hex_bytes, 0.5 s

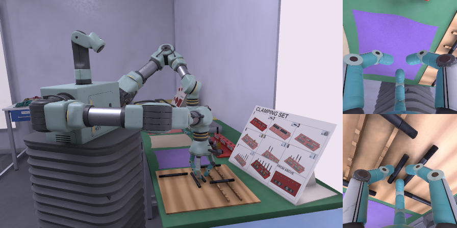R 106 457 967, 0 100 -1, -98 -1 -21, 25, tips 0 -21 146, 18 10 146, -18 10 146. L 96 362 1224, 0 100 1, 77 1 -64, 26, tips 0 21 133, 18 -11 133, -18 -11 133. Base. Camera 486, -1 20 98, 100 3 0

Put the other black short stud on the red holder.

80480386B800800800D1C800800800800800800800800800800800800800800800D0E800800800800800800800800800800800800
